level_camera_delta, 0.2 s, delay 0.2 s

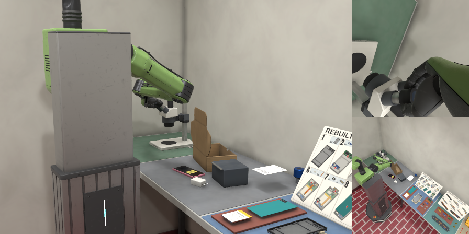R -94 312 1979, 74 30 60, -67 33 66, 26, tips 15 25 124, 25 66 126, 6 67 125, -10 43 56. Base. Camera 561, 0 19 98, 100 0 0

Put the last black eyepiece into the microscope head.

R507508503499499499485t502523493i498487496m500489496r500500500 B500500500
